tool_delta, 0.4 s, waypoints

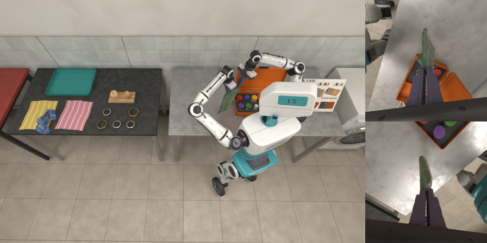R 397 1155 933, -23 96 -15, 55 0 -84, 4. L 320 1155 883, 23 96 14, -55 1 84, 5. Base. Camera 1530, -1 87 48, 100 1 0

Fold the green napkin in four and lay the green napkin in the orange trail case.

R500500501500500500502 L500500500500500500501 B500500495
